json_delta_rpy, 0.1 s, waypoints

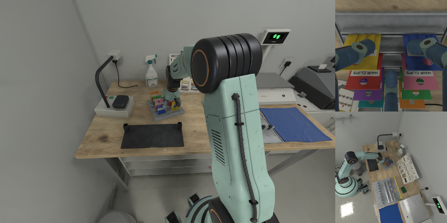R 533 -150 101, 21 -4 -98, 63 77 10, 45, tips 0 -31 147, 26 15 146, -26 15 146. Base. Camera 43 167 626, 60 -37 -71, -52 -85 0

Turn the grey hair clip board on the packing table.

{"arm": {"position": {"x": 13.3, "y": -1.8, "z": -68.4}, "rotation": {"roll": 0.4, "pitch": -0.3, "yaw": 0.0}, "thumb": {"thumb_x": 0.0, "thumb_y": -0.2, "thumb_z": 0.1}, "index": {"index_x": 0.3, "index_y": 0.3, "index_z": 0.1}, "middle": {"middle_x": -0.2, "middle_y": 0.3, "middle_z": 0.1}}, "base": {"forward": -0.4, "left": -0.1, "turn_left": 0.0}}
